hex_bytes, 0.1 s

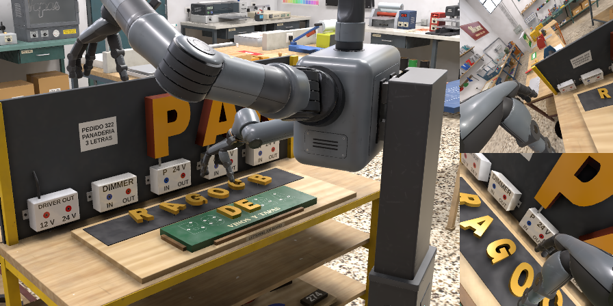R -43 690 1895, 0 100 0, -83 0 56, 92, tips 17 -8 123, 29 101 125, 6 101 125, -13 40 66. L -289 252 1368, 0 100 0, 88 0 -48, 96, tips 17 13 122, 29 -106 123, 6 -107 125, -18 -107 121. Camera 793, 0 31 95, 100 1 0

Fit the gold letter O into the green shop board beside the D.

8027FC82D8008008000A3800800800800800800800800800800800800800800800800800800000800800800800800800800800800800800800
